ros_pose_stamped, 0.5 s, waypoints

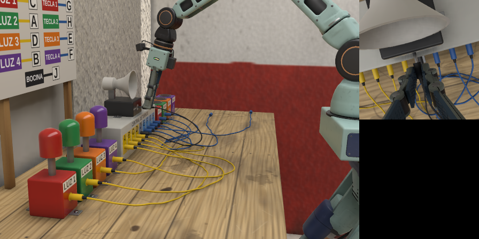R 633 -205 954, 25 0 -97, -6 -100 -1, 12. Base. Camera 348 1149 1205, 13 -97 -22, -99 -14 1
pose: {position: {x: 0.6330, y: -0.2050, z: 0.9540}, orientation: {x: -0.992, y: 0.031, z: -0.124, w: 0.001}}
gripper: {position: 0.0124}
base: {forward: 0.0000, left: 0.0000, turn_left: 0.000}

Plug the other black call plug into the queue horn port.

pose: {position: {x: 0.6581, y: -0.2069, z: 0.9552}, orientation: {x: -0.991, y: 0.031, z: -0.129, w: 0.001}}
gripper: {position: 0.0000}
